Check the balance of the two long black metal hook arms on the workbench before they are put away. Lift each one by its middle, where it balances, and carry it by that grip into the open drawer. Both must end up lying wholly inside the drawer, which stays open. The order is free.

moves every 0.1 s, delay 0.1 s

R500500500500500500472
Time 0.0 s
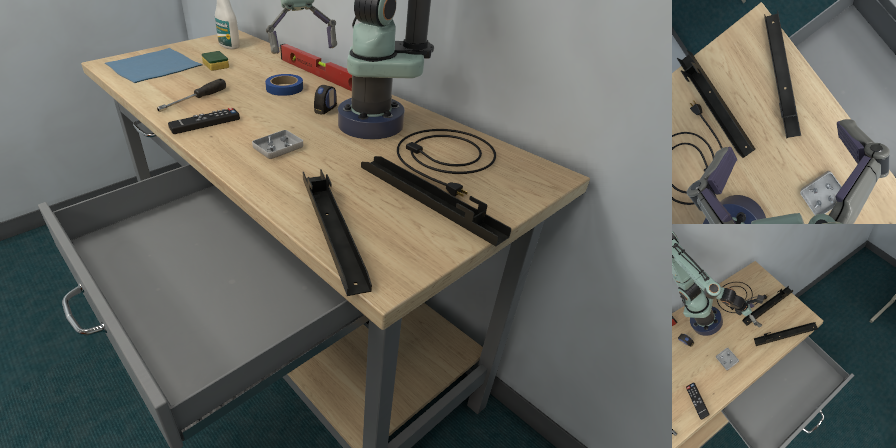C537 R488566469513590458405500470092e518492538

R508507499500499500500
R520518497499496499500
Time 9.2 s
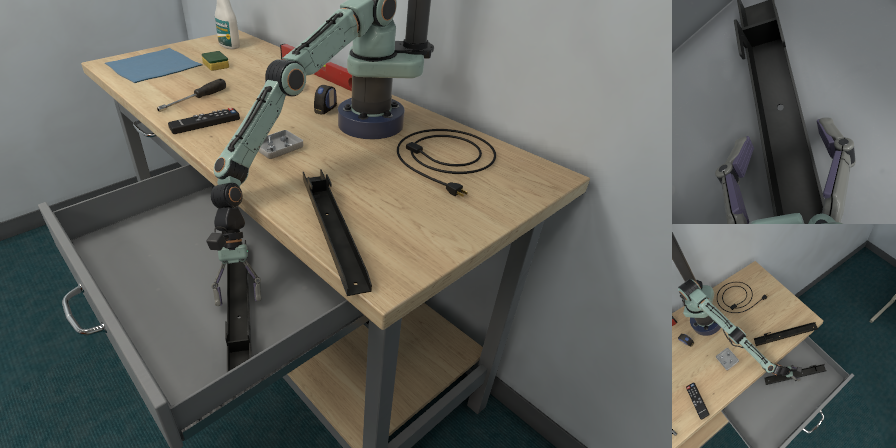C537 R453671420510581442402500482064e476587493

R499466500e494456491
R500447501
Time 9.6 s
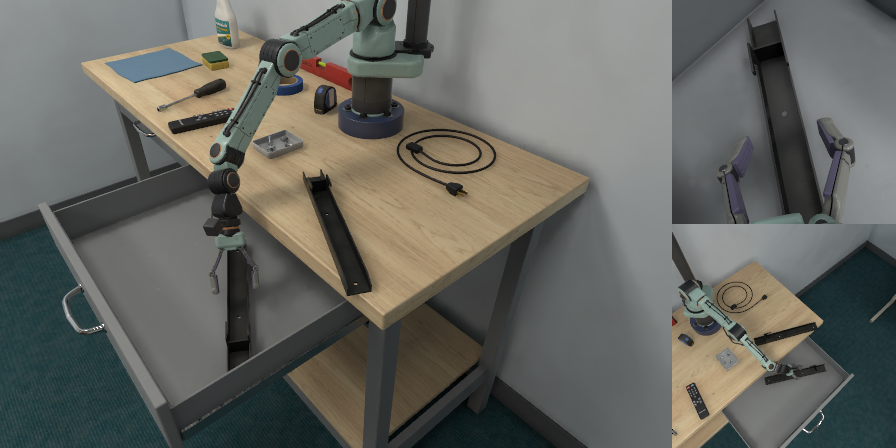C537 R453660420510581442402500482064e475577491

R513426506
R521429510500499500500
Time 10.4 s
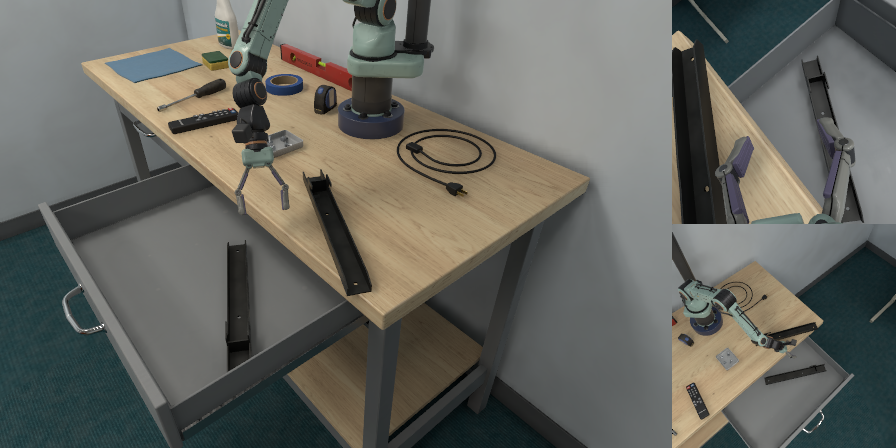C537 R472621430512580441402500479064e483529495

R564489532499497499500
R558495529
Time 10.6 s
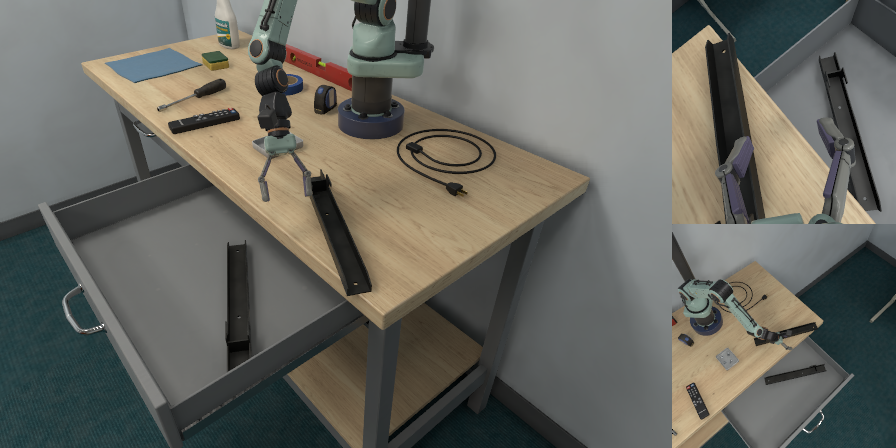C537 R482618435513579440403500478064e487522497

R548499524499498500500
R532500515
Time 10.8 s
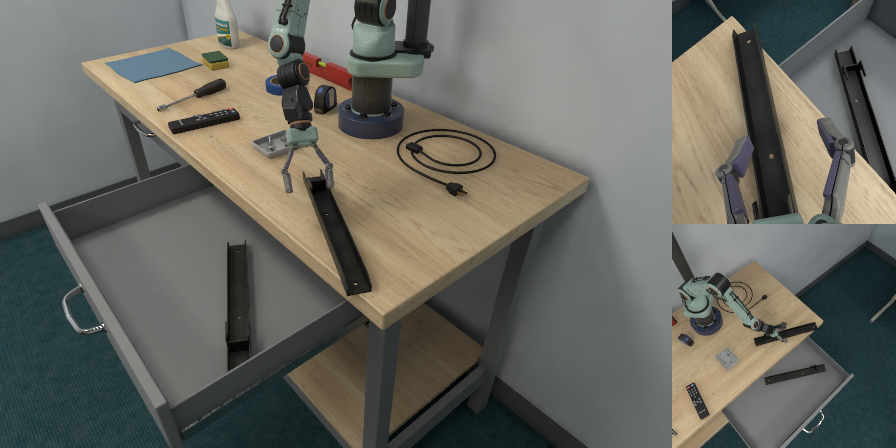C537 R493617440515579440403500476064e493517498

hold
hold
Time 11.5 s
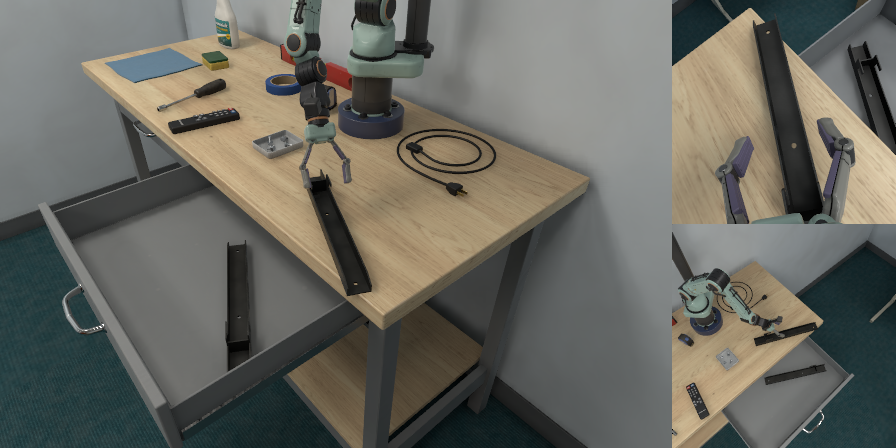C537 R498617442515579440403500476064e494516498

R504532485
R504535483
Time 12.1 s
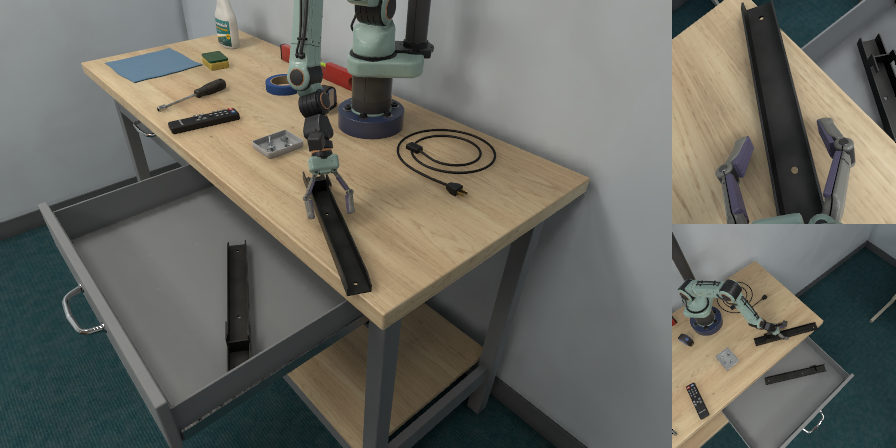C537 R499631436515579440403500476064e492527490

hold
hold
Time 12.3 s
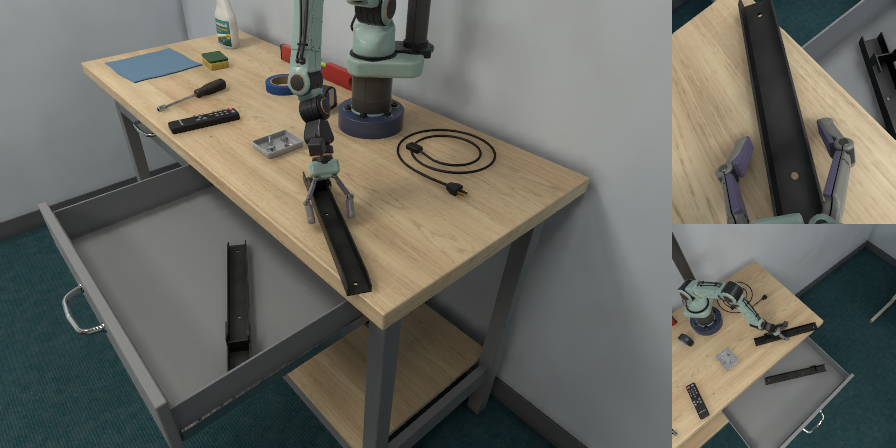C537 R499632435515579440403500476064e492529489

hold
R500500501500500500460
R500500501500500500460
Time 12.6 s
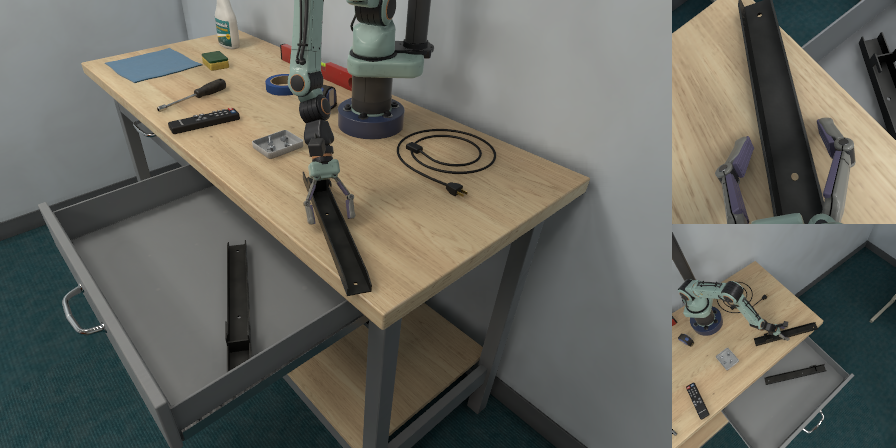C537 R499632435515579440403500476064e492529488

R500500500500500500460
R500500500500500500460
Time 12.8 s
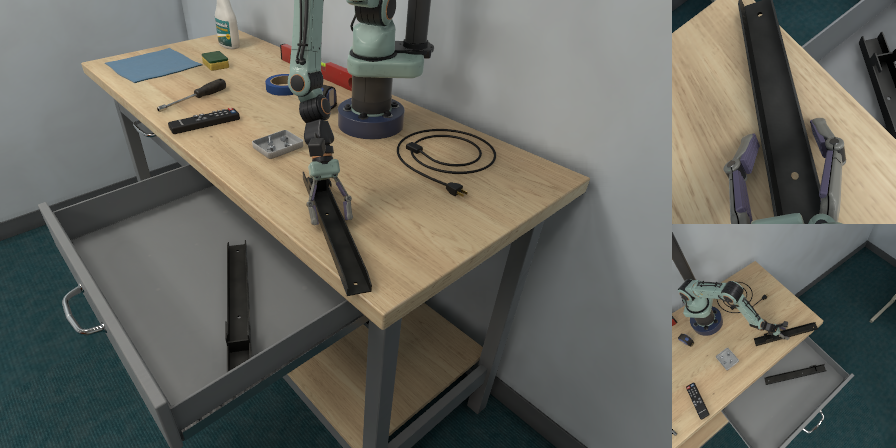C537 R499632435515579440403500476041e492529489

R500500500500500500490
R500500500500500500490
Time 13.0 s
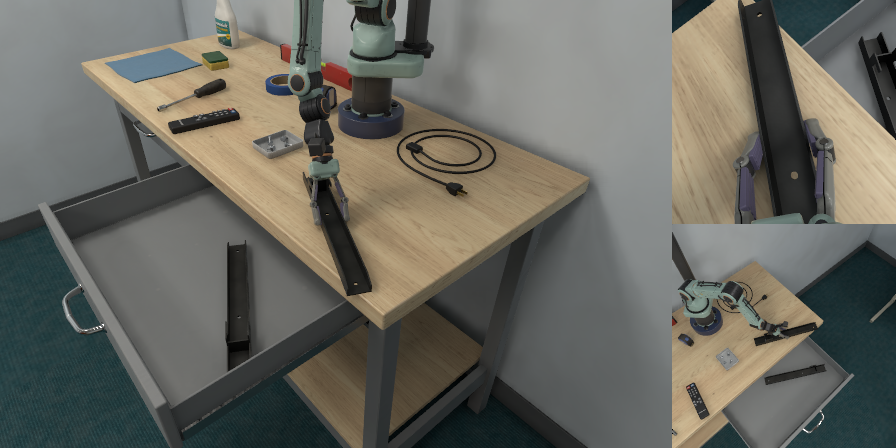C537 R499632435515579440403500476041e492529489

R500495500500500500490
R500485500
R500473499
R500462499
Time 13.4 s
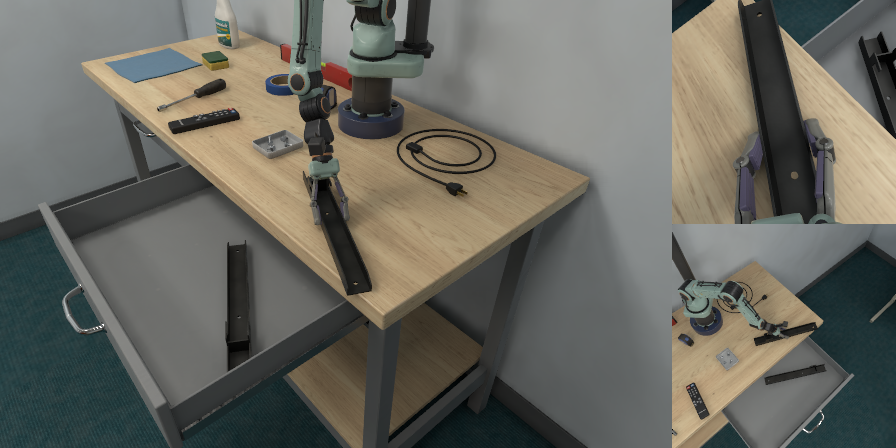C537 R499631436515579440403500476041e492528489

R500458500
R500459501
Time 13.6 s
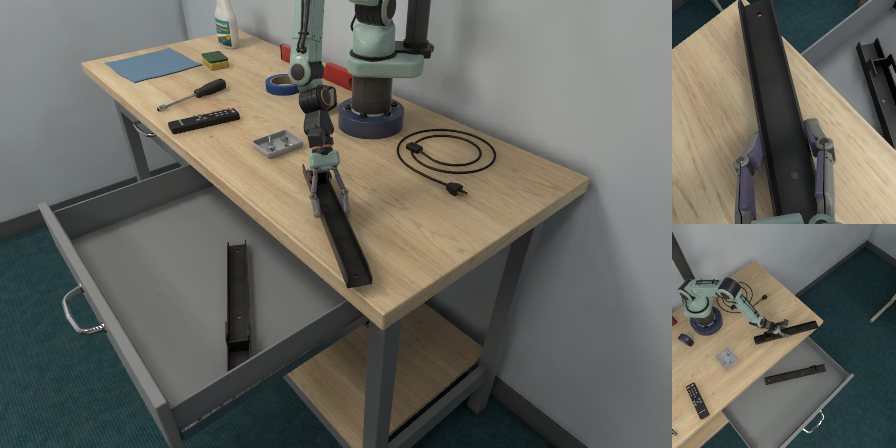C537 R499626435515579440403500476041e493524491

R500467500
R500480500
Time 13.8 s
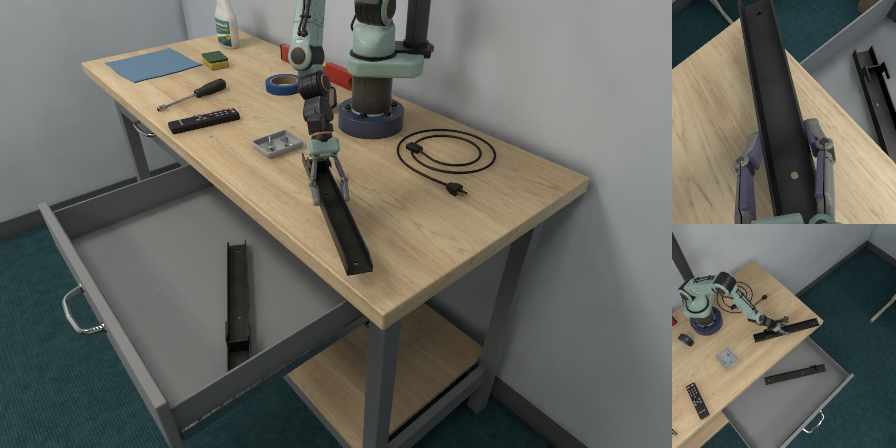C537 R499618436515579440403500476041e496517496

hold
hold
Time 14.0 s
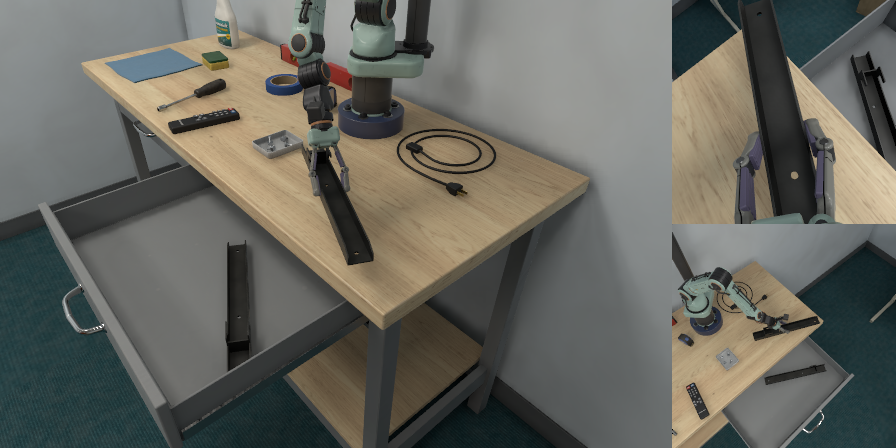C537 R499615435515579440403500476041e496516497

hold
R484498501
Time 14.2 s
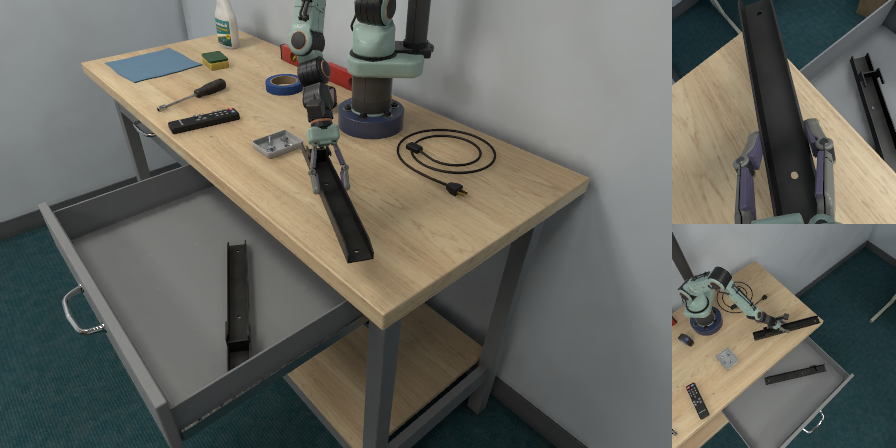C537 R499615435515579440403500476041e496516497

R467498503
R446498504
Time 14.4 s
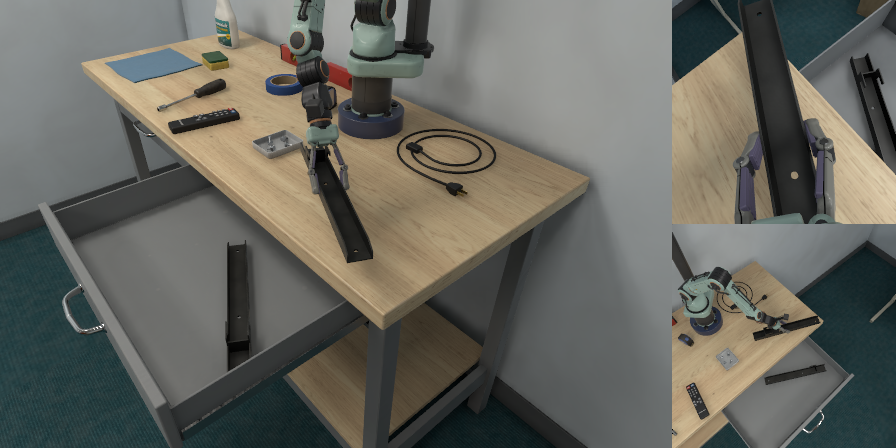C537 R496614436515579440403500476041e495516498

R435499506500501500500
R428499506
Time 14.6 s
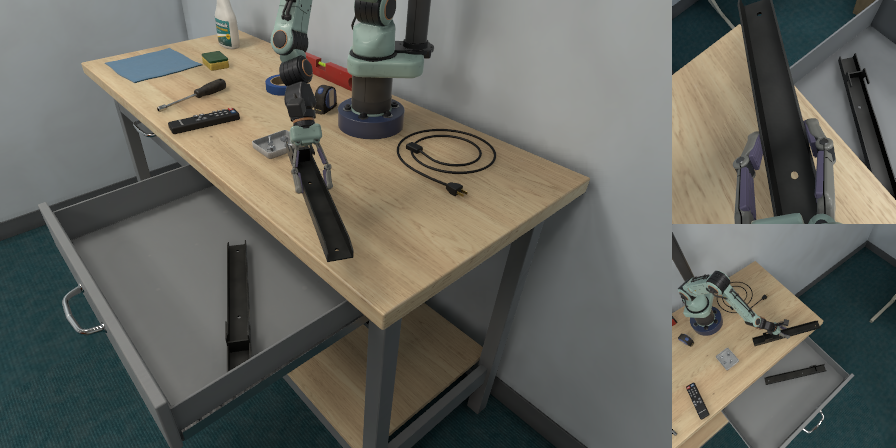C537 R486614436515579440403500475041e490518499

R425499508500502500500
R425499509
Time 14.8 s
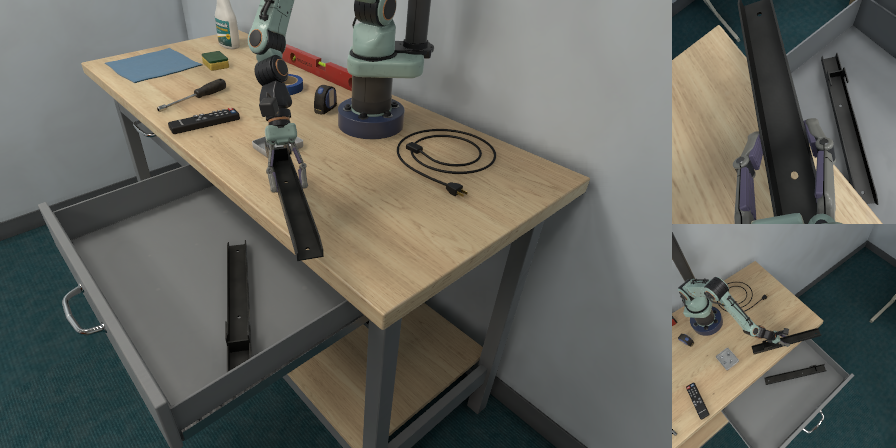C537 R477615437515579440403500476041e488519500

R425499511500503500500
R425498512499503500500
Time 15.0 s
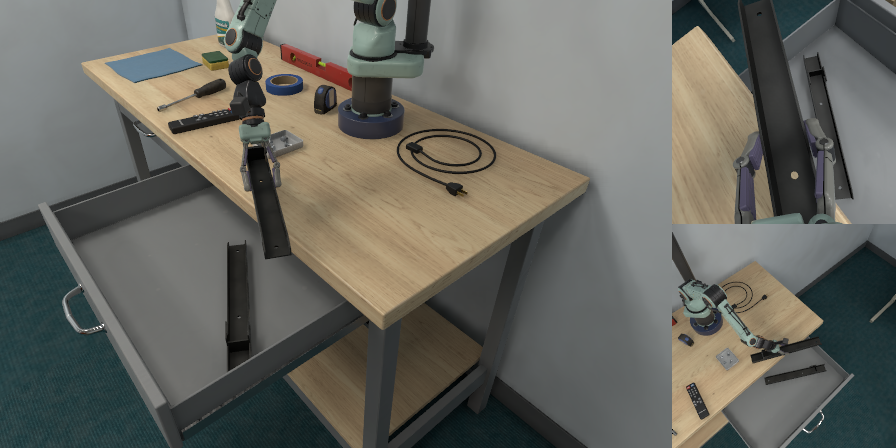C537 R465615438515579440403500476041e482522502

R425499514
R427505516499503500500e468533512
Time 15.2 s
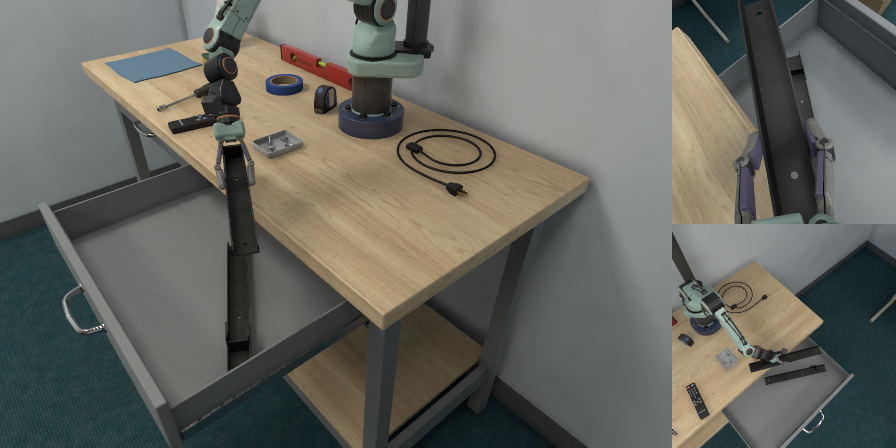C537 R453615440514579440402500478041e477525504

R430513517500504500500e468540511
R439529516
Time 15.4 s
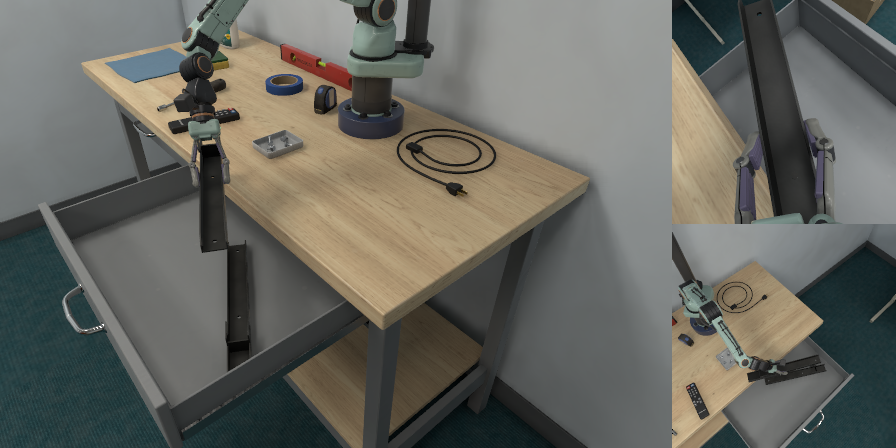C537 R442615443513578439402500479041e471530506

R449543513500503501500
R463557510
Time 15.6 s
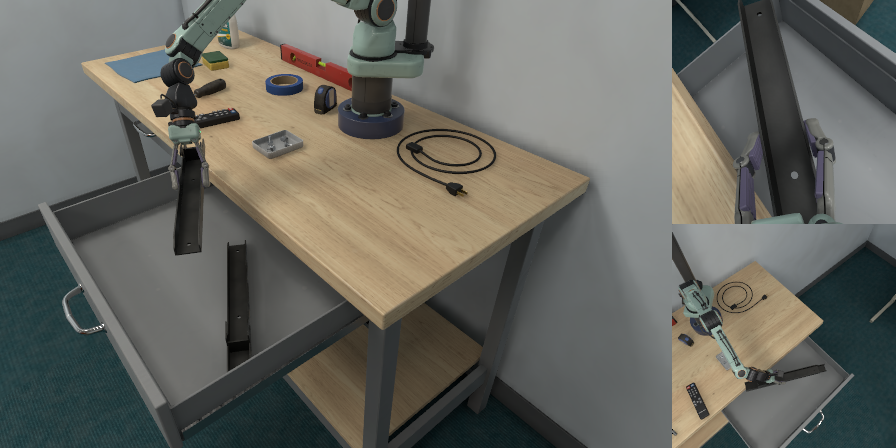C537 R430622446512579439402500481041e464542509

R475566507
R487571504
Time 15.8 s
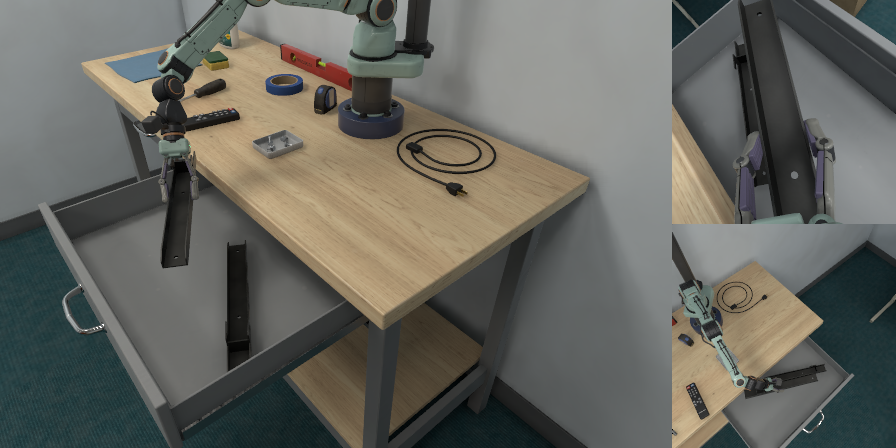C537 R425632447511578439402500482041e460553510

R495572503500501500500
R501569504
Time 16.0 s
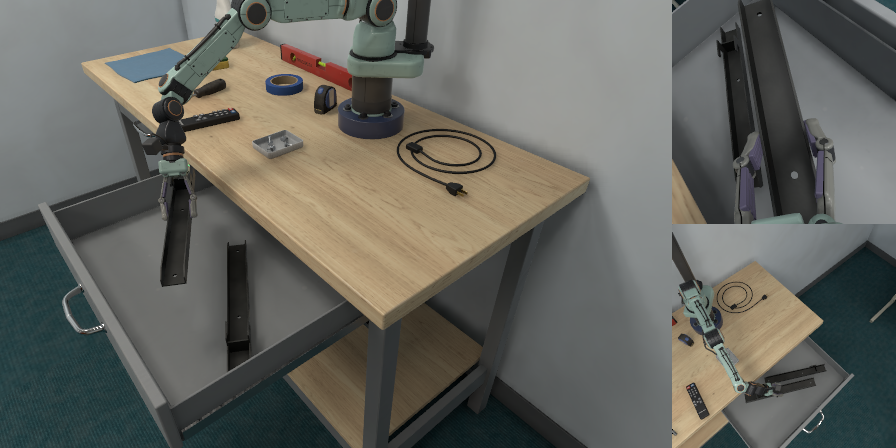C537 R424641448511578439402500482041e459559510

R505565505
R507557505
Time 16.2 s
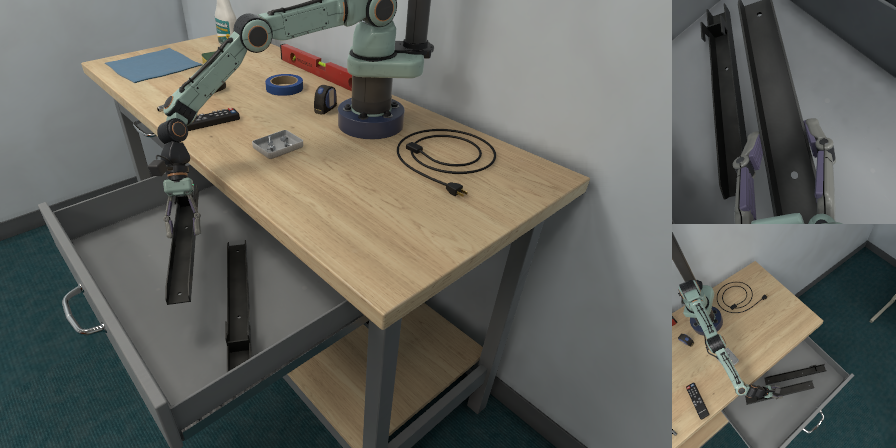C537 R424652448511578439402500482041e459570511

R507548504
R505537503
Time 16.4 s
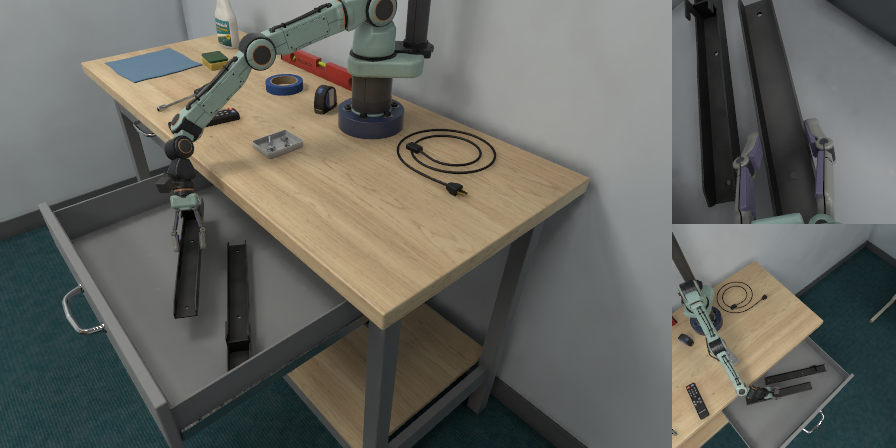C537 R425662449511578439402500482041e460580512

R503527502
R501516501
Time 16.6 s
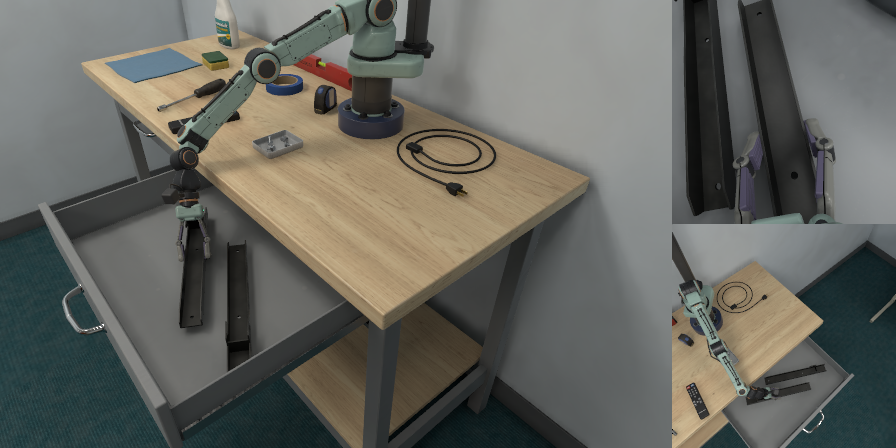C537 R426668450511578439402500482041e462588513

R500508501
hold
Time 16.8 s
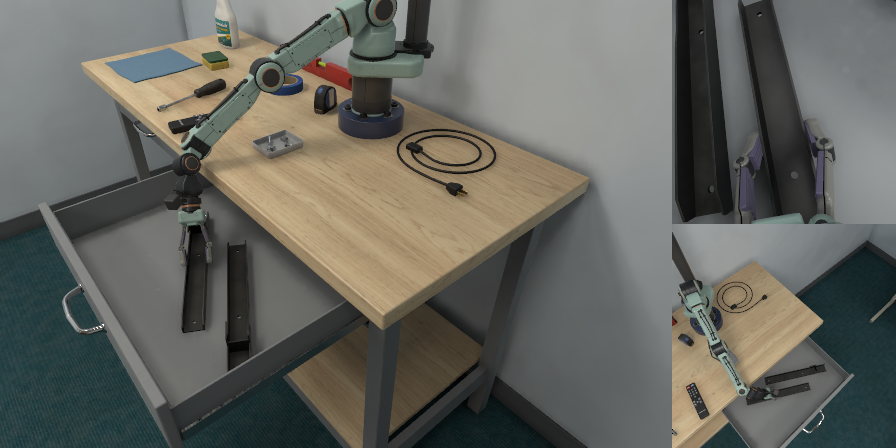C537 R426670450511578439402500482041e464593513

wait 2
R500504501500500500523
hold
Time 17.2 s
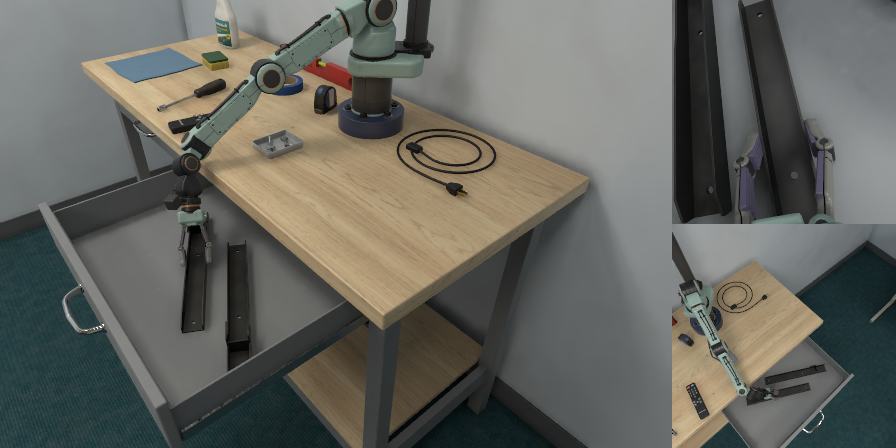C537 R426670450511578439402500482041e464594513

hold
hold
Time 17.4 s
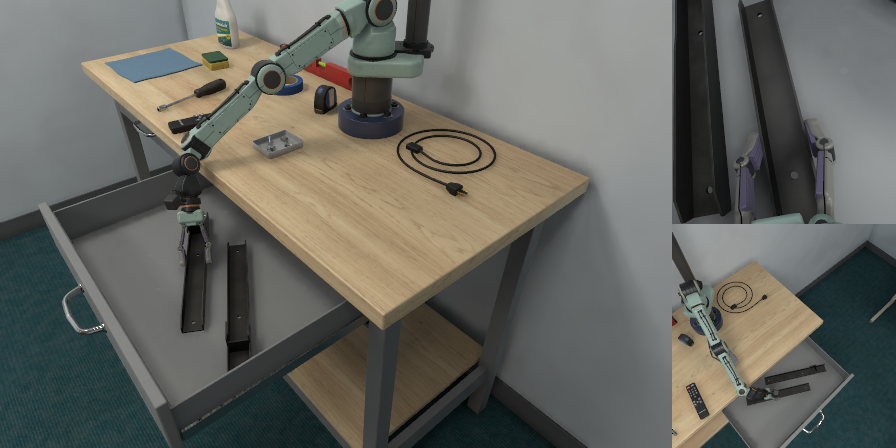C537 R426671450511578439402500482042e464595514

hold
hold
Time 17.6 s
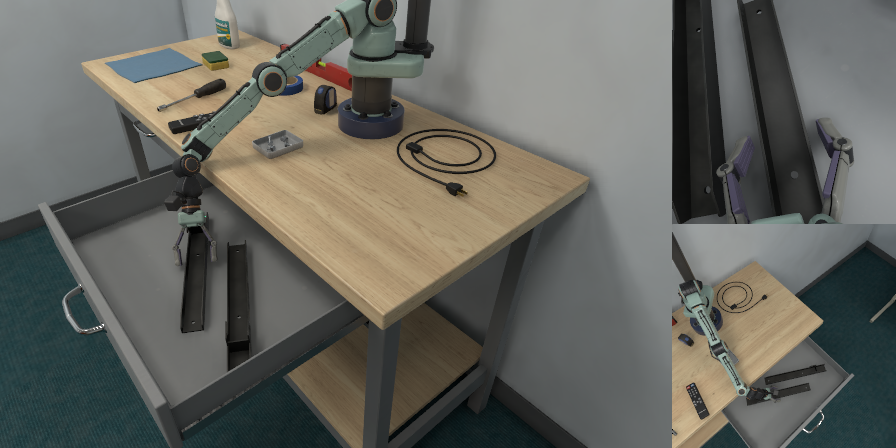C537 R426671450511578439402500482064e465596514

R501498499
R500486499
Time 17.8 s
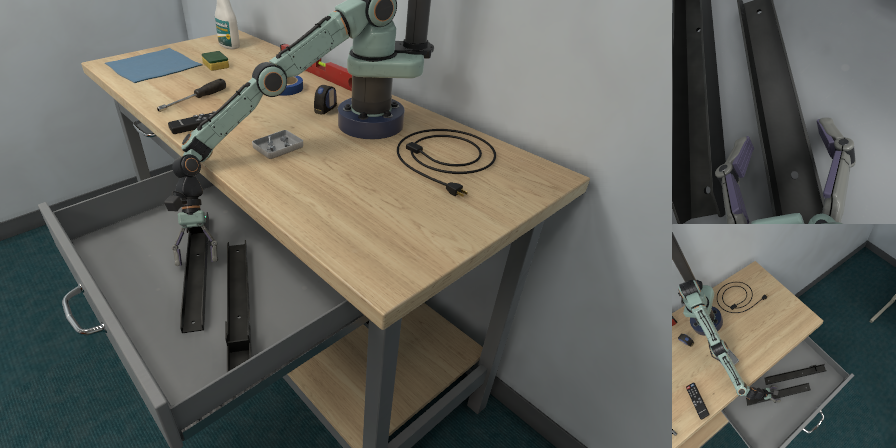C537 R426671450511578439402500482064e465596514

R500471500
R499454502
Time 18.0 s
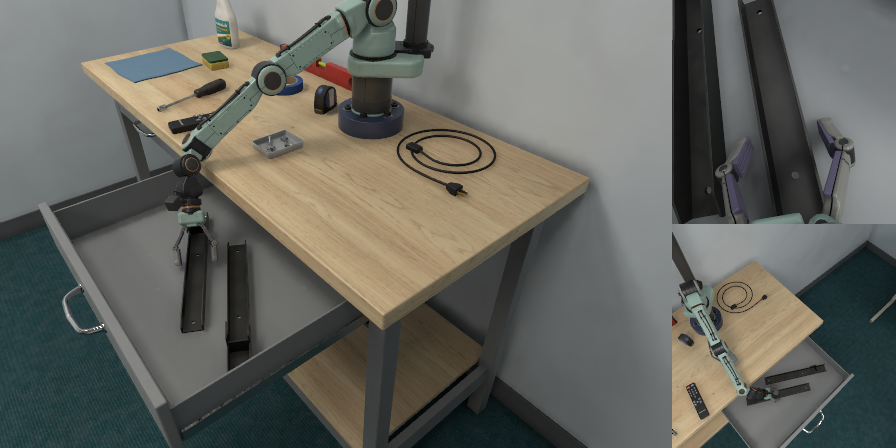C537 R426669450511578439402500482064e462590513

R499443505
R499437508
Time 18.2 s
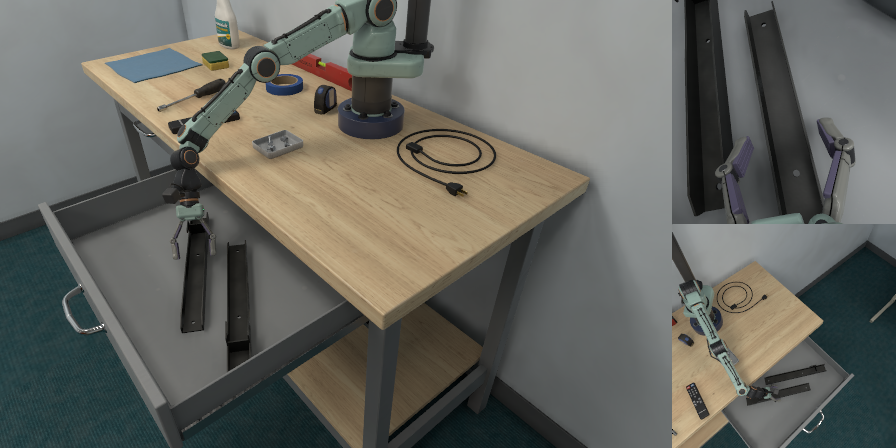C537 R426664450511578439402499482064e461584512

R499434510
R499434513
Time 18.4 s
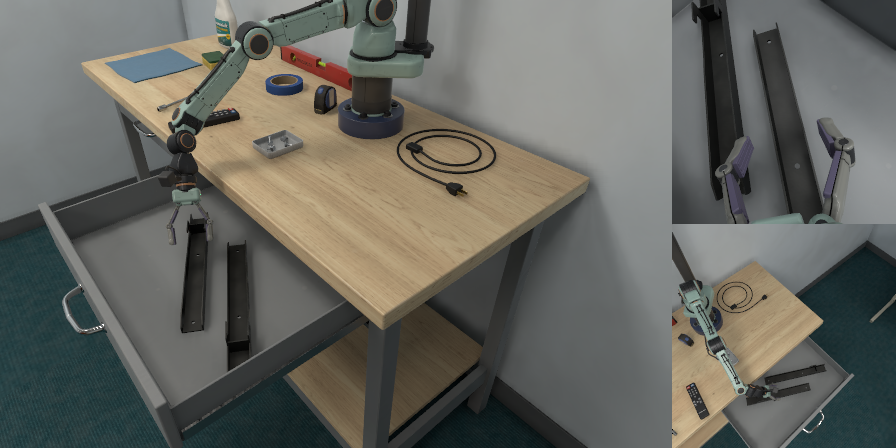C537 R425654451510578439402499483064e459571511

R498435515
R497436516
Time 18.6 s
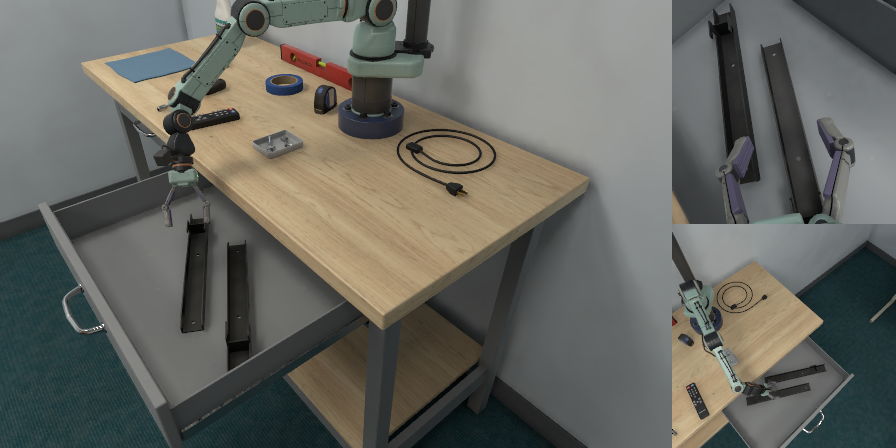C537 R425644453510578438402499483064e458560512

R497439516
R498444514
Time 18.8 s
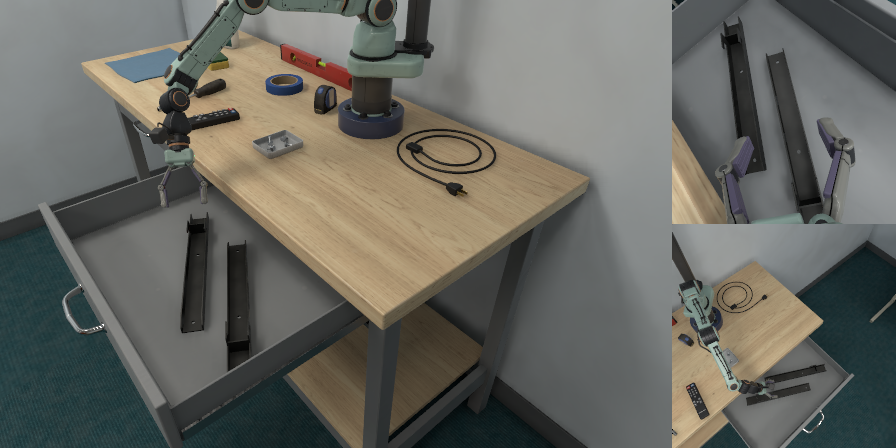C537 R425634455510578439402499483064e459550514

R498453513
R499468509
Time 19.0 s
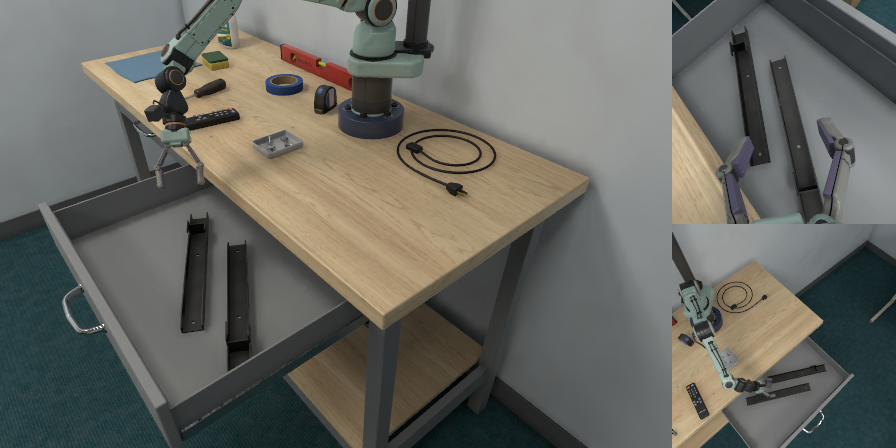C537 R424622458510578439402499483064e461539517

hold
hold
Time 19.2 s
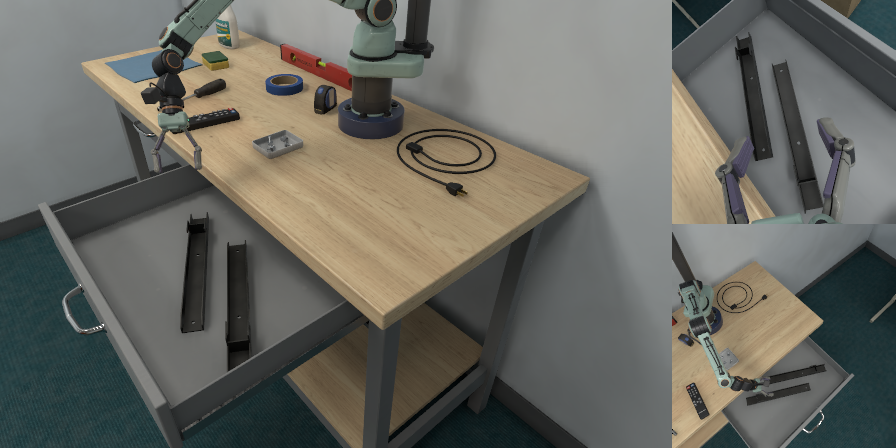C537 R424617460510578439402499482064e462536518

hold
hold
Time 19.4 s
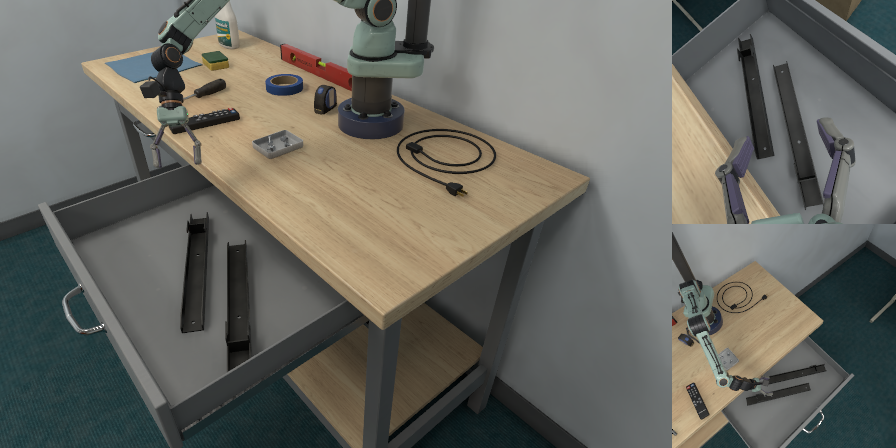C537 R424616460511578439402500482064e462536518

hold
hold
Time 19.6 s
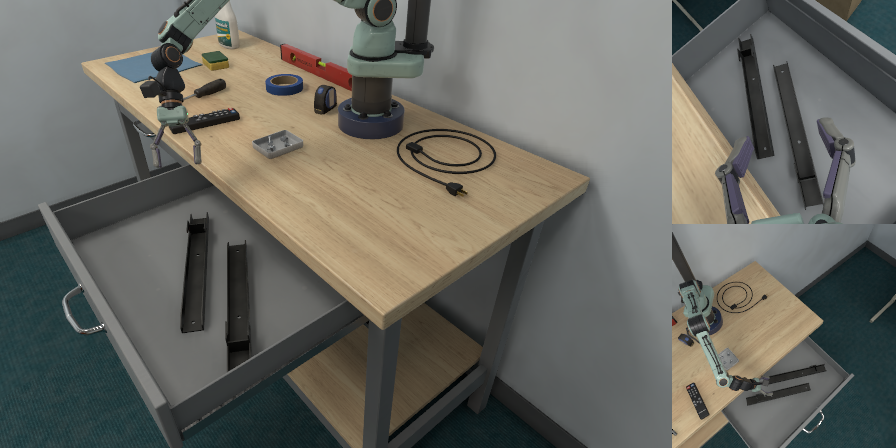C537 R424616460511578439402500482064e462536518

hold
hold
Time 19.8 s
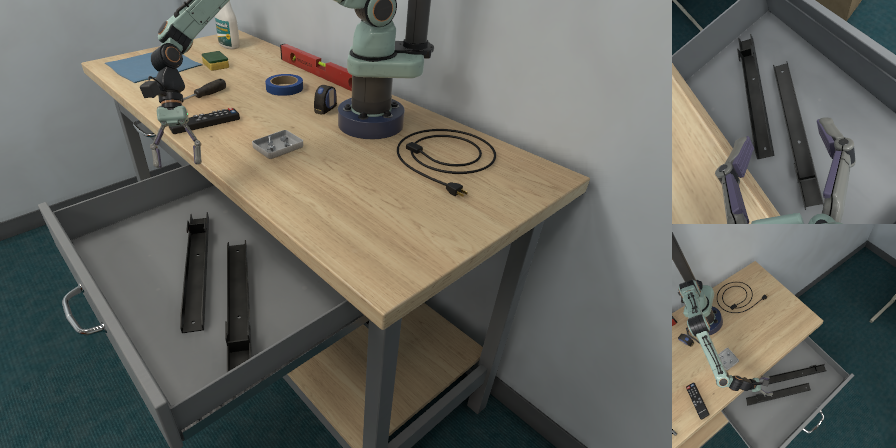C537 R424616460511578439402500482064e462536518

hold
hold
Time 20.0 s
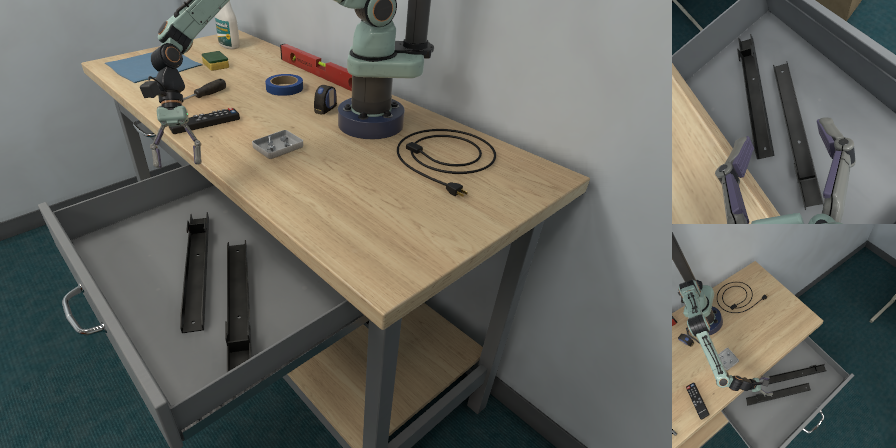C537 R424616460511578439402500482064e462536518

hold
hold
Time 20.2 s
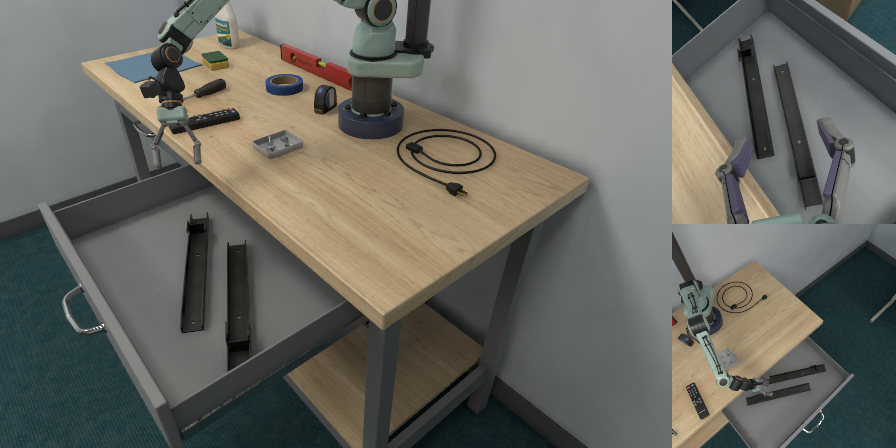C537 R424616460511578439402500482064e462536518

done
